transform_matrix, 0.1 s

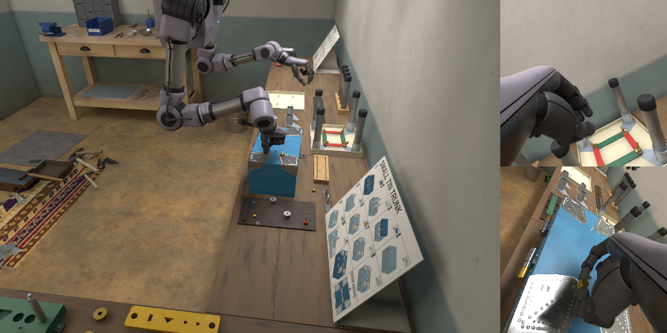R 311 -185 963, 0 0 -100, 32 95 0, 3, tips 15 33 108, 22 56 109, 5 45 65, -12 42 57, -27 39 52. L 440 258 1083, 41 -28 -87, -90 4 -44, 7, tips 15 -36 124, 21 -58 126, 5 -58 125, -11 -40 66, -27 -38 60. Base. Camera 388 -1298 1623, -11 83 -55, 99 13 0
right matrix: -0.947 0.320 -0.002 0.311 0.320 0.947 0.000 -0.185 0.002 0.000 -1.000 0.963; gripper: 0.003; thumb: 0.015 0.033 0.108; index: 0.022 0.056 0.109; middle: 0.005 0.045 0.065; ring: -0.012 0.042 0.057; little: -0.027 0.039 0.052
left matrix: -0.161 -0.896 0.415 0.440 -0.960 0.044 -0.277 0.258 0.230 -0.443 -0.867 1.083; gripper: 0.007; thumb: 0.015 -0.036 0.124; index: 0.021 -0.058 0.126; middle: 0.005 -0.058 0.125; ring: -0.011 -0.040 0.066; little: -0.027 -0.038 0.060
base: 0.000 0.000 0.000

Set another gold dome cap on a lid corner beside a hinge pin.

right matrix: -0.947 0.320 -0.003 0.311 0.320 0.947 0.001 -0.184 0.003 0.000 -1.000 0.961; gripper: 0.000; thumb: 0.017 0.036 0.107; index: 0.022 0.053 0.108
left middle: 0.005 -0.057 0.125; little: -0.027 -0.038 0.059
